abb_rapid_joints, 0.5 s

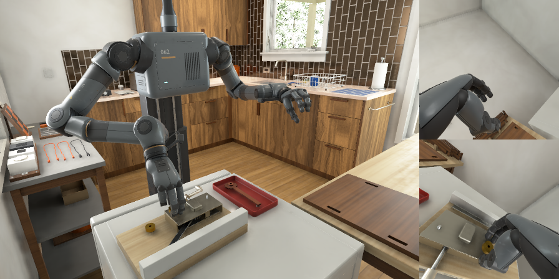R joints -2 50 -31 122 8 -66 59, 492 -259 83, 1 0 -100, 99 -16 1, 36, tips 17 20 124, 26 73 125, 6 73 125, -13 41 62. L joints -26 42 -3 135 37 -12 0, 507 249 255, 70 -30 -65, -59 26 -76, 48, tips 17 -15 124, 26 -79 125, 6 -79 125, -13 -40 66. Torso joints 781. Camera 1046 -506 482, -78 53 -33, 57 82 -4
T_ROB_R: MoveAbsJ [-2.4,50.1,-30.9,121.5,8.1,-65.9,58.6], vmax, fine, tool0;
T_ROB_R: g_MoveTo 36.5;
T_ROB_R: Set_thumb [16.9,20.4,123.8];
T_ROB_R: Set_index [25.9,73.3,124.8];
T_ROB_R: Set_middle [5.6,73.5,124.7];
T_ROB_R: Set_ring [-13.3,41.5,62.2];
T_ROB_L: MoveAbsJ [-25.9,42.0,-2.9,135.1,37.5,-11.9,0.4], vmax, fine, tool0;
T_ROB_L: g_MoveTo 47.8;
T_ROB_L: Set_thumb [16.7,-14.6,123.5];
T_ROB_L: Set_index [26.4,-78.8,125.0];
T_ROB_L: Set_middle [5.6,-79.0,124.7];
T_ROB_L: Set_ring [-13.1,-40.1,66.4];
Set_torso [781.5];

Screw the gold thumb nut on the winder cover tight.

T_ROB_R: MoveAbsJ [12.3,75.6,-39.7,117.7,68.9,-35.7,-8.0], vmax, fine, tool0;
T_ROB_R: Set_thumb [17.0,19.5,123.8];
T_ROB_R: Set_index [26.4,72.8,125.1];
T_ROB_R: Set_middle [5.6,73.2,124.6];
T_ROB_R: Set_ring [-13.3,40.4,66.2];
T_ROB_L: MoveAbsJ [-25.9,42.0,-3.0,135.0,37.5,-11.8,0.3], vmax, fine, tool0;
T_ROB_L: Set_thumb [16.6,-14.8,123.5];
T_ROB_L: Set_middle [5.6,-78.9,124.7];
T_ROB_L: Set_ring [-13.2,-40.1,66.3];
